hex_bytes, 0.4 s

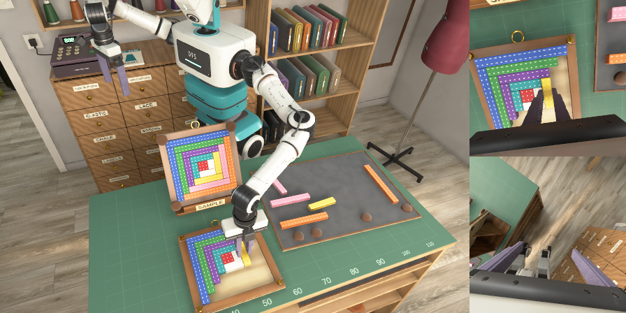R -445 595 1048, 0 100 0, -69 0 72, 128. L 26 901 536, 0 100 0, 95 0 32, 23. Base. Camera 939, 0 68 74, 100 0 0

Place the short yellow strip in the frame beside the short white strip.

8008008008008008000008087FC805800800800B4D800800800
